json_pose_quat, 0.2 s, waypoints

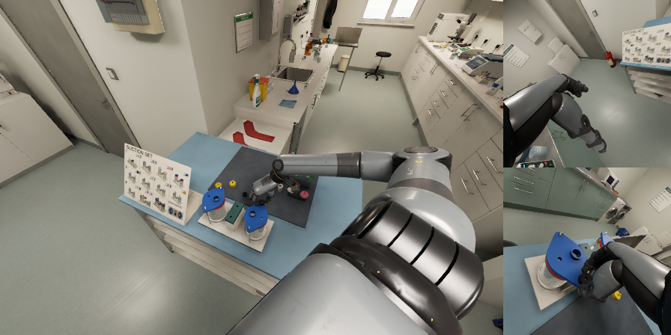R 440 -362 168, 0 -1 -100, 47 88 -1, 23, tips 17 27 123, 25 67 125, 6 66 125, -13 40 67. L 371 481 600, 0 0 -100, -100 0 0, 96, tips 17 13 122, 29 -106 123, 6 -107 125, -18 -107 121. Base. Head -38 45. Camera 114 -51 825, 56 -44 -71, -62 -79 0
{"right": {"position": [0.440, -0.362, 0.168], "rotation": [0.002, 0.244, 0.970, -0.003], "gripper": 0.023, "thumb": [0.017, 0.027, 0.123], "index": [0.025, 0.067, 0.125], "middle": [0.006, 0.066, 0.125], "ring": [-0.013, 0.040, 0.067]}, "left": {"position": [0.371, 0.481, 0.600], "rotation": [0.000, 0.707, -0.707, 0.000], "gripper": 0.096, "thumb": [0.017, 0.013, 0.122], "index": [0.029, -0.106, 0.123], "middle": [0.006, -0.107, 0.125], "ring": [-0.018, -0.107, 0.121]}, "base": [0.000, 0.000, 0.000], "head": [-0.665, 0.785]}

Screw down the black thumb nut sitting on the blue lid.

{"right": {"rotation": [0.001, 0.344, 0.939, -0.003], "gripper": 0.019, "thumb": [0.017, 0.027, 0.124], "index": [0.025, 0.068, 0.125], "middle": [0.006, 0.061, 0.125], "ring": [-0.013, 0.040, 0.066]}, "head": [-0.663, 0.785]}
